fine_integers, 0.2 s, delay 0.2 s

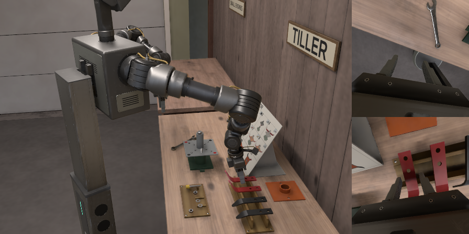R 457 -386 889, 18 -10 -98, -49 -87 0, 46. L 440 260 1021, 0 0 -100, -35 -93 0, 64. Base. Camera -485 -1333 1808, 49 77 -42, 83 -55 -4
45679,-38603,88880,29694,-7782,3127,4564,44020,25994,102106,30901,-5665,-37,6434,0,0,0

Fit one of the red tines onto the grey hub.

45733,-38598,88944,29695,-7784,3133,1964,44034,26028,102087,30898,-5664,-41,6434,-4,0,-3
